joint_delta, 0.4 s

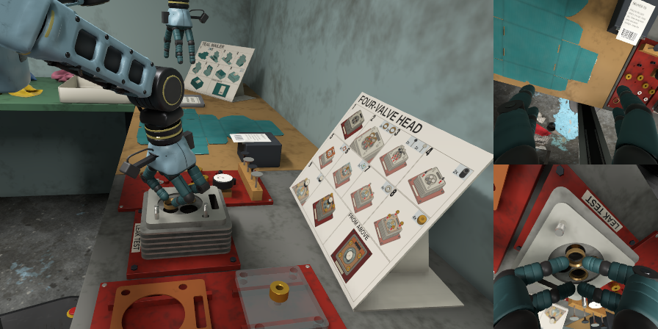R joints 38 104 -64 131 -101 51 100, 345 -372 888, 19 8 -98, -39 92 0, 14, tips 19 -15 110, 19 15 110, -19 9 107, -19 -8 108. L joints 104 32 -90 83 -79 98 -37, 518 134 1090, 0 0 -100, 0 -100 0, 112, tips 19 66 131, 19 -66 131, -19 -66 131, -19 66 131. Torso joints 715. Base. Camera 155 -934 1213, 47 80 -38, 87 -48 7

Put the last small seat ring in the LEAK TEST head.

R491493491493486488504486t500503498i500495498m500500500r500500500 B500500500
